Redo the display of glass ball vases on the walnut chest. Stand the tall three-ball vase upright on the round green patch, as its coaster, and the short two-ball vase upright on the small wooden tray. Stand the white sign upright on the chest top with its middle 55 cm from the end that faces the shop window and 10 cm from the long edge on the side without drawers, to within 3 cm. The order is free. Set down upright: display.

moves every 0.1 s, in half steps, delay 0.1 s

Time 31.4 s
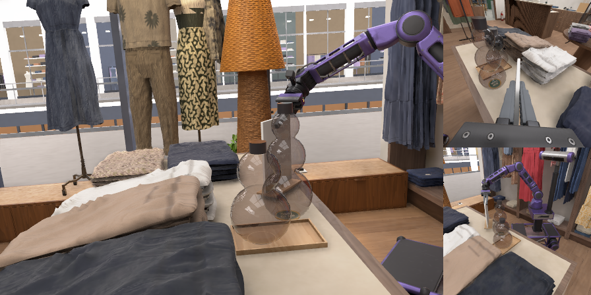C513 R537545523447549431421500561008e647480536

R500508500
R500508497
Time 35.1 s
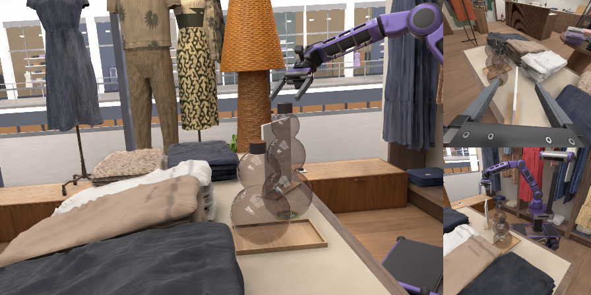C513 R547526536447549431421500561080e655475536

hold
hold
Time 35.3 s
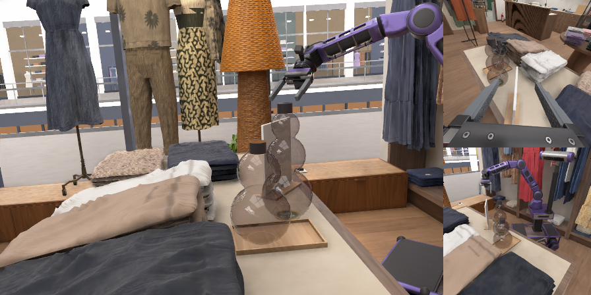C513 R547526536447549431421500561080e655475536

hold
hold
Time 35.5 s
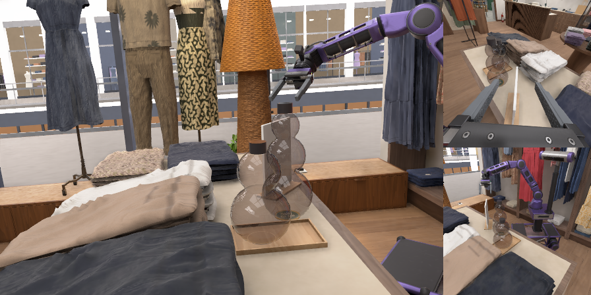C513 R547526536447549431421500561080e655475536

done
